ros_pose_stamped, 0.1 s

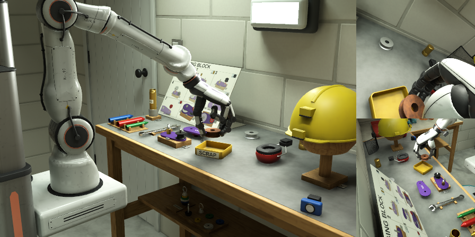R 538 -137 97, -1 0 -100, 87 -50 0, 46, tips 20 32 176, 34 99 178, 9 99 177, -14 61 79, -31 60 72. Base. Camera -511 -1127 533, 64 72 -26, 74 -67 -1
pose: {position: {x: 0.5378, y: -0.1373, z: 0.0966}, orientation: {x: 0.866, y: 0.500, z: -0.003, w: 0.001}}
gripper: {position: 0.0457}
thumb: {thumb_x: 0.0205, thumb_y: 0.0318, thumb_z: 0.1762}
index: {index_x: 0.0336, index_y: 0.0987, index_z: 0.1778}
middle: {middle_x: 0.0089, middle_y: 0.0988, middle_z: 0.1770}
ring: {ring_x: -0.0140, ring_y: 0.0611, ring_z: 0.0794}
little: {little_x: -0.0313, little_y: 0.0599, little_z: 0.0725}
base: {forward: 0.0000, left: 0.0000, turn_left: 0.000}

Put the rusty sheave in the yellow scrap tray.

pose: {position: {x: 0.5429, y: -0.1286, z: 0.0825}, orientation: {x: 0.866, y: 0.500, z: -0.004, w: 0.000}}
gripper: {position: 0.0307}
thumb: {thumb_x: 0.0229, thumb_y: 0.0492, thumb_z: 0.1724}
index: {index_x: 0.0323, index_y: 0.0896, index_z: 0.1759}
middle: {middle_x: 0.0088, middle_y: 0.0918, middle_z: 0.1745}
ring: {ring_x: -0.0142, ring_y: 0.0615, ring_z: 0.0791}
little: {little_x: -0.0308, little_y: 0.0598, little_z: 0.0725}
base: {forward: -0.0001, left: -0.0001, turn_left: 0.000}
